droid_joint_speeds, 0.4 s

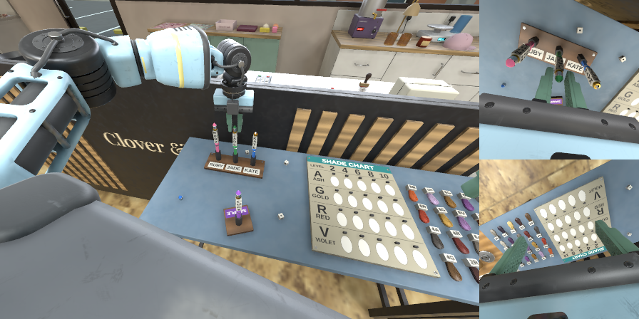R joints 130 58 -84 114 -69 107 -120, 399 -280 1180, 0 0 -100, 0 100 0, 110. L joints 122 33 -108 77 -76 83 59, 578 226 1030, 0 0 -100, 30 -95 0, 20. Torso joints 469. Base. Head 22 47. Camera 145 30 1388, 63 26 -73, 38 -92 0

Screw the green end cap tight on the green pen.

[0.01, 0.00, 0.00, 0.00, 0.00, 0.00, 0.00, 0.00, 0.09, -0.02, -0.15, 0.01, 0.10, -0.08, 2.06, 0.82, -0.002, 0.000, 0.000, 0.000, 0.00, 0.00]
